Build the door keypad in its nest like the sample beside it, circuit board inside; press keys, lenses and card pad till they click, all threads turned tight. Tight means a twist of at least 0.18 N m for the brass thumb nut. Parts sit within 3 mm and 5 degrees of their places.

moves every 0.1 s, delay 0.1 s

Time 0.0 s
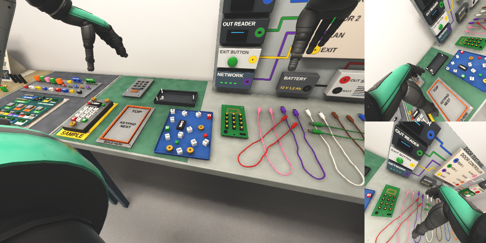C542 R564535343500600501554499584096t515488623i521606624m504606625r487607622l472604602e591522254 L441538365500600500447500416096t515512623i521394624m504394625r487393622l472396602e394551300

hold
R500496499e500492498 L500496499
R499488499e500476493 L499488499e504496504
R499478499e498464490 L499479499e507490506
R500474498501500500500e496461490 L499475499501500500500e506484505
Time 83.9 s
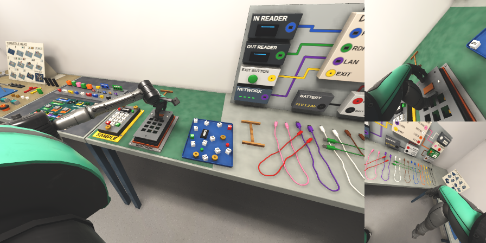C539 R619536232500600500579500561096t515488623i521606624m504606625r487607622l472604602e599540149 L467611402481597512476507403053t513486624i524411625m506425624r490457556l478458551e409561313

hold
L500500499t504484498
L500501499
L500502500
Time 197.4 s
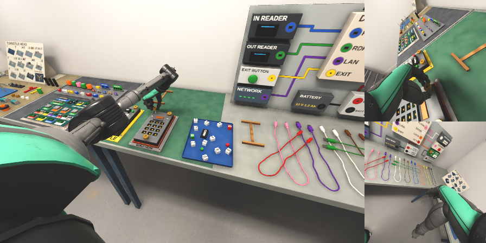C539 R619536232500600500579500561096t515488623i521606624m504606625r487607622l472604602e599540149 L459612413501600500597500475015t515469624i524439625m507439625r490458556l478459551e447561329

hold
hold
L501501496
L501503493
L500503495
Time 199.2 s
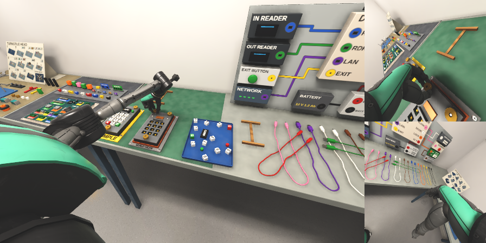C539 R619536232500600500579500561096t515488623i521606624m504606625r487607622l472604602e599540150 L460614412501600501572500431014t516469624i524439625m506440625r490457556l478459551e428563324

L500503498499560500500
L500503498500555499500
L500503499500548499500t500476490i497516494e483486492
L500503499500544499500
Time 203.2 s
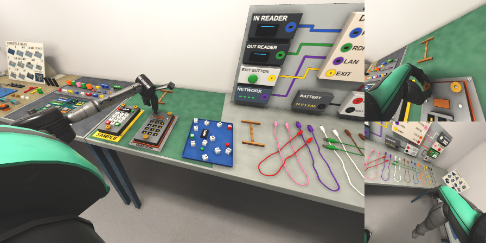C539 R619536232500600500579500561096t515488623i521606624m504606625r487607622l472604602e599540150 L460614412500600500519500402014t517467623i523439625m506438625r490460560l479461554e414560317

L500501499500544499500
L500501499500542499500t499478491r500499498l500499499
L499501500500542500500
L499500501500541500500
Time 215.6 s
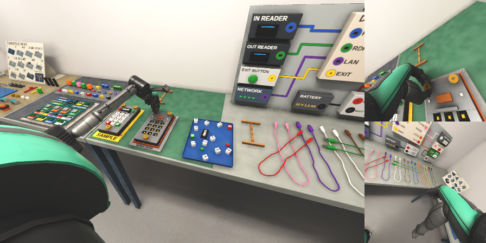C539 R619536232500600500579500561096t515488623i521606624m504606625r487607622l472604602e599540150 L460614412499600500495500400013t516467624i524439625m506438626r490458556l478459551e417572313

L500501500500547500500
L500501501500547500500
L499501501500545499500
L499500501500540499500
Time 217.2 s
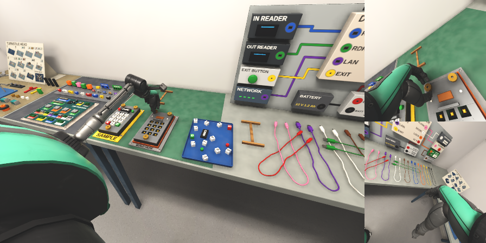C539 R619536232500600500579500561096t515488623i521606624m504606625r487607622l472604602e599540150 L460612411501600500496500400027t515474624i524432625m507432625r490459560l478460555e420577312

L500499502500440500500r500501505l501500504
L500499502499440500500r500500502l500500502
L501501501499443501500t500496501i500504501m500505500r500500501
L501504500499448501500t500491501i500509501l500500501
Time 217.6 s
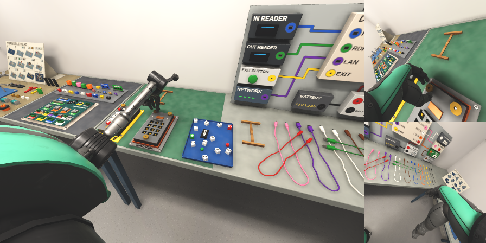C539 R619536232500600500579500561096t515488623i521606624m504606625r487607622l472604602e599540150 L460612412502600501573499432028t515474624i524432625m507432625r490460566l479461559e436579317

L500505500499453501500t500496500i500504500m500506500
L500504500499464501500t500495500i500506500m500505500
L500503500499478501500t502492497i499503498m499503498
L500503500499502500500t502489497i499505499m499503498r500500498l500500498
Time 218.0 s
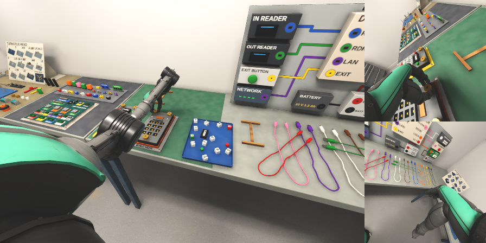C539 R619536232500600500579500561096t515488623i521606624m504606625r487607622l472604602e599540150 L460614412500600500599500485018t514471625i524438626m507437626r490460566l479461560e457569326

L501502499500524500500t502486496i499506498m500506497r500500497
L500501498500536500500i499507498m500507498l501500497e458531483
L500501498500545500500t501486497i499508498r500500497
L501502499499552501500t500485496i499509497l501499498
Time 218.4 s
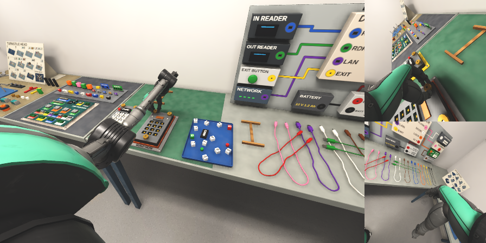C539 R619536232500600500579500561096t515488623i521606624m504606625r487607622l472604602e599540150 L460614412501600500588500453016t516469624i524438626m506438625r490460563l479461557e450575323

L501502498499555501500
L501502498500556500500t500483495i498510497m500507497r500499498l500499498
L501502498500556499500
L501502498500556500500t500482494i497511497m500509497r500499498l500500498
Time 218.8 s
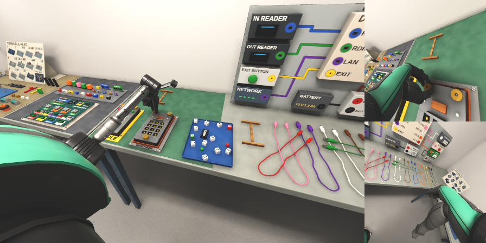C539 R619536232500600500579500561096t515488623i521606624m504606625r487607622l472604602e599540150 L460614412500600500529500404015t516468624i525439626m506438625r490459561l479460555e429580314

L501502498500555500500t500481494m500510496
L501501499500553500500t500481493i497512496m500511496r499499498l500500499
L500501500500552500500t500480492i498513495m500512495
L499501500500552499500t501478492l500499499
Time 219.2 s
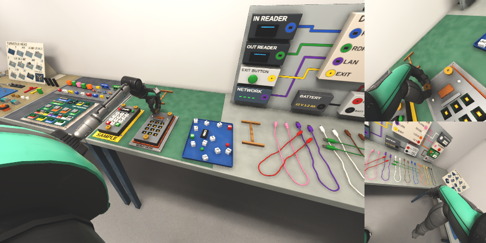C539 R619536232500600500579500561096t515488623i521606624m504606625r487607622l472604602e599540150 L460614412499600499462499407014t515468624i524439626m506438625r490458559l479460553e419575312

L499501500500548499500
L499501501501542500500t501476491i497513495m500513494r500499499
L499500501501536500500t501479492i497511496m500511495l500500499
L499499501500521500500t500491498i499505499m500505499
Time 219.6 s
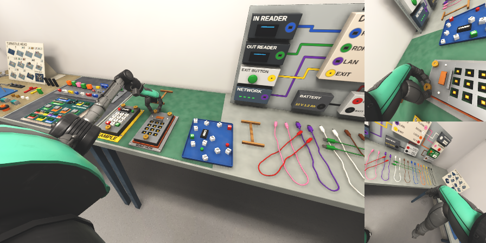C539 R619536232500600500579500561096t515488623i521606624m504606625r487607622l472604602e599540150 L460615412500600500409500459014t515468624i525440625m507438625r490458558l478459553e428569321

L500498500500503500500t500501500i500499500m499500500r500501501l500500501
L500497500500483501500t500501500i500499500m500499500r500501501l500500501
L501495499500468500500t500501500i500498500m500498500
L502493498500459499500t500501500i500498500m500497500e476529473
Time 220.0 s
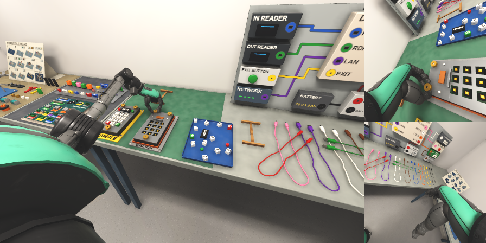C539 R619536232500600500579500561096t515488623i521606624m504606625r487607622l472604602e599540149 L460614412499600499411499454018t515470625i526437626m506437626r490458559l478459553e430567322

L501494498500453499500t500504500i500496500m500495500e487530474
L501498500500447500500i499495500r500501503l501502503e494524479
L502500500500443500500r500502503l500501503
L501500500500442500500r500502504l500500503
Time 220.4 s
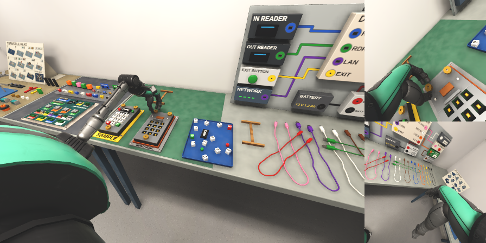C539 R619536232500600500579500561096t515488623i521606624m504606625r487607622l472604602e599540150 L460612411500600499463499407026t515474625i525433626m506432626r490459560l478460554e423578313

L500500501500441500500i499499500r500501503l500500503
L500500502500441500500l501500502
L501500502500441500500r500500502
L501500501500441500500t500497500i500504500m500503500r500499502l501501502
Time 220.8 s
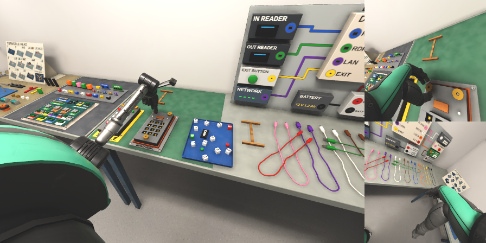C539 R619536232500600500579500561096t515488623i521606624m504606625r487607622l472604602e599540150 L460613412501600500545499411028t515474625i524432626m506431626r490460564l478460558e432583313

L501502501499444501500t500494500i500507500m500506500
L500504501499448501500
L500505500499456501500t500495500i500506500m500506500r500500501
L500504500499468501500t501497499i500503499m500502499
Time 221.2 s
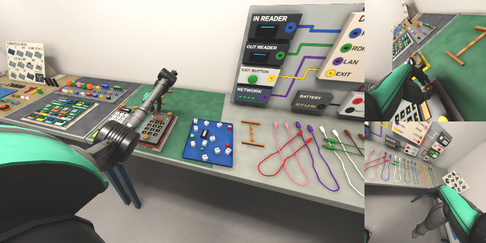C539 R619536232500600500579500561096t515488623i521606624m504606625r487607622l472604602e599540150 L460614412501600501595499469018t514471625i524438626m506437626r490460566l479461559e453576322

L499503500499482501500t502491497i499504498m500503498r500500499l500500499
L499501500500493500500t501490497r500500497l500500498
L499500500500498500500t501487497i499505499m500506498l501500497
L500500499t501487497r500500497
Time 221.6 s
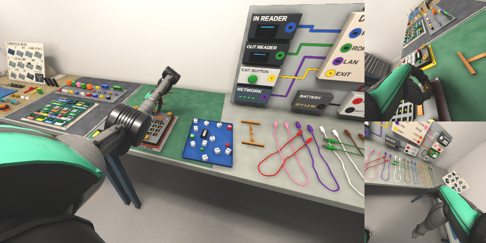C539 R619536232500600500579500561096t515488623i521606624m504606625r487607622l472604602e599540149 L460615412500600500600500492016t514470624i523440625m507437625r490460564l478461558e462566327

Lt502486496i499506499m499507498r500500497l501499497
L500501500500508500500t502485496
L500501500500522500500t501484496i499507498m499508497r500499498
L500500498500533500500t501483495i499508497m500509497r500499498l500499498
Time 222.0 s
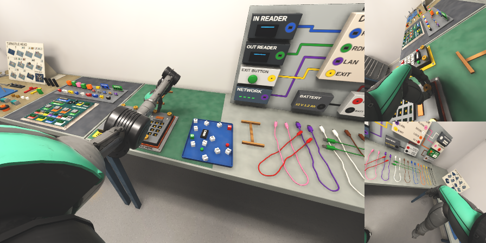C539 R619536232500600500579500561096t515488623i521606624m504606625r487607622l472604602e599540149 L460615412500600500599500484015t515469624i523440626m506438625r490460561l479460555e461567326

L500501498499541500500t501482494e458533480
L500501498499548500500t501481494i498509497m500510496r500499499
L501501498500554500500t501480493r500499499
L501501498500556500500t501479493i498510497
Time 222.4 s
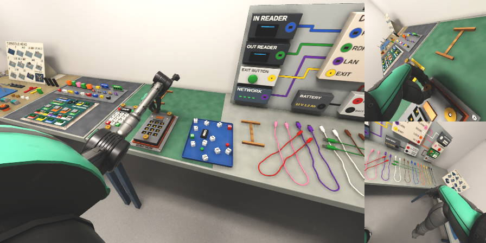C539 R619536232500600500579500561096t515488623i521606624m504606625r487607622l472604602e599540150 L460615412500600500578500437015t515469625i524440625m506438625r490459559l479459553e445581318

L501501498500556500500t500478492i498511496m499511495
L500501498500555500500
L500501498500555500500t501477491i498512495m499513494r499499499l500500499
L500501499500555500500
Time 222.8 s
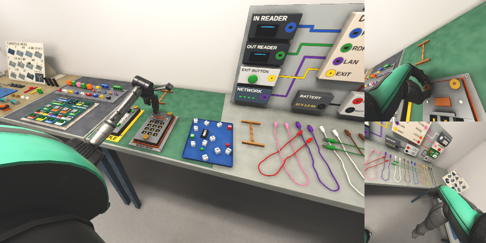C539 R619536232500600500579500561096t515488623i521606624m504606625r487607622l472604602e599540150 L460615412500600499509499400014t515468624i524440626m506437625r490458559l479459553e428583311

L499501500500555499500t502475491i498512496m500514494r500499498
L498501500500555499500t502474490i498512496m500514494l500499499
L498500501501551499500t502473489i498513495m500515493
L498500502501544499500
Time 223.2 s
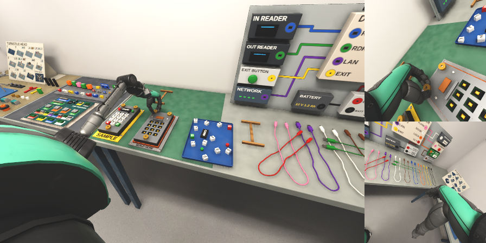C539 R619536232500600500579500561096t515488623i521606624m504606625r487607622l472604602e599540150 L460615412499600499428499430014t514468624i524441625m507438625r490457557l478459552e424576315

L498501502501539500500
L499500502501527500500t501485495i498506498m499508497
L499498501500509500500t499500500i499500500m499500500
L499497501500489500500t500501500i499499500m499499500
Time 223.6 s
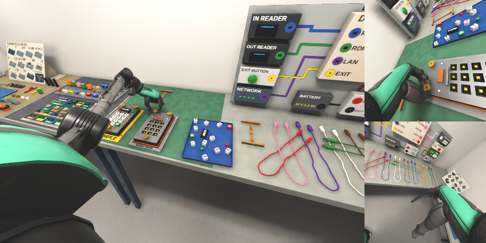C539 R619536232500600500579500561096t515488623i521606624m504606625r487607622l472604602e599540150 L460615411500600500405500470015t514469624i525441625m508438625r490457557l478458552e433566325

L500495500500472500500t500501500i500498500m500499500
L501493499500462499500t500501500i500498500m500498500e477529474
L501494499500454499500t500502500i500498500m500498500e483528474
L501497499500448499500t500505500i500493500m500495500r500501502l501502502
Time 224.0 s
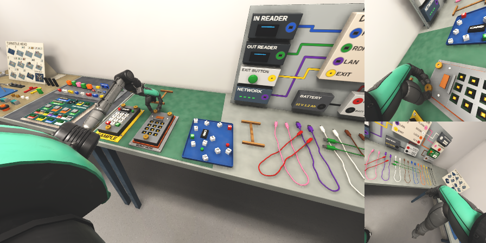C539 R619536232500600500579500561096t515488623i521606624m504606625r487607622l472604602e599540150 L460613412500600499426499433019t514470624i525438625m507435626r490457557l478458552e427574318

L502499499500445499500i499494500m499497500r500500504l500501503
L502500500500443500500t501503500r500501504l500502505
L502500501500441500500
L501500501500440500500r500500502
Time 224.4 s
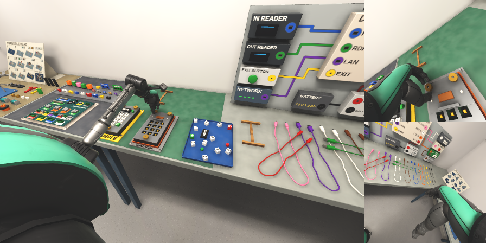C539 R619536232500600500579500561096t515488623i521606624m504606625r487607622l472604602e599540150 L460613411500600499498499400028t515475624i524432625m506432626r490458561l478460556e425582311

L500500501500441500500r500500502l501500502
L500500502499441500500t500498500i500501500m500501500r500501505l501500503
L501501501499443500500t500494500i500505500m500506500
L501503501499447501500
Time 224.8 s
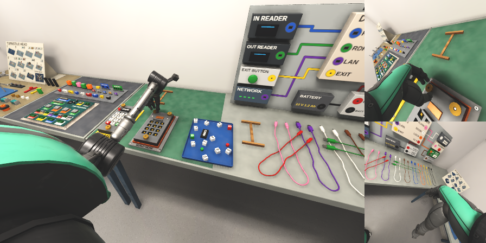C539 R619536232500600500579500561096t515488623i521606624m504606625r487607622l472604602e599540150 L459613412501600500567499426028t515475625i524432625m506432626r490459563l479461558e442583316

L500505501499453501500t500495500i500505500m500506500
L500504500499465500500t500498500i500505500m500505500
L500503499499482500500t501492498i499503499m500504498r500500499l500500499
L500502499499507501500t502491497i499503498r500500498l500500498
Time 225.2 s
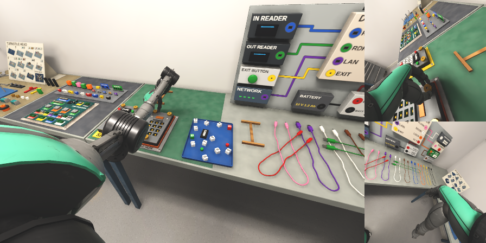C539 R619536232500600500579500561096t515488623i521606624m504606625r487607622l472604602e599540150 L460614412501600500599499486018t514471625i524439626m506437627r490459566l479461560e460570325

L501501499500527501500t502487497i499504499m500507497r500500497l500500497
L500501499500538500500t501488497i499506499r500500497
L501501499500546500500t500487497m500508498r500500497l500500498e456529479
L501501499500552500500t499486496i499507498m500508497r500500497l500499498
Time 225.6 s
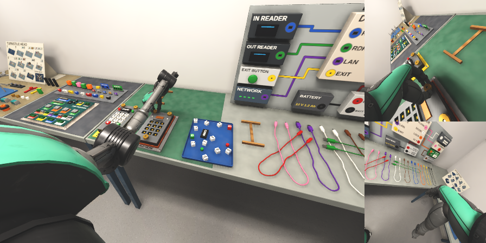C539 R619536232500600500579500561096t515488623i521606624m504606625r487607622l472604602e599540150 L460615412501600500586500449016t516469624i523439625m506438626r490459563l479461557e453578321

L501501498500555500500t499485496m500509497
L501502498500556500500t499484495i499508497m500510496r499499498l500499498
L501502498500556500500t499483495
L501501498500556500500t500483494i499509497m499511495
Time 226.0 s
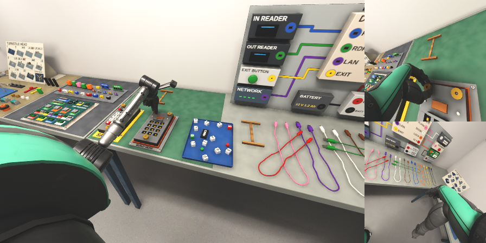C539 R619536232500600500579500561096t515488623i521606624m504606625r487607622l472604602e599540150 L460615412500600500525500403015t516468624i524439625m506438626r490459560l478459554e434584312

L501501499500555500500t500482494i498509497m499512495r500499499
L500501500500555500500t501481493l501500499
L499501500500555500500t501480493i498510497m500513495r500499499
L499501501500553499500t501479492m500513494r500500499
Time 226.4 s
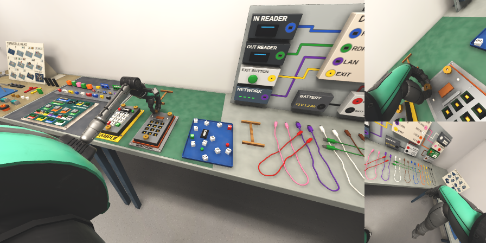C539 R619536232500600500579500561096t515488623i521606624m504606625r487607622l472604602e599540150 L460615412499600499448499415014t516468624i524439625m506438626r490458559l478459554e424580312

L499501501500546499500t500478492i498511496m500514494r500500499l500500499
L499501501501540500500t500476491r500500498
L499500501501532500500t500484495i498507498m500509497r500500499
L499499501500515500500t500496499i500502500m500502499r500500501
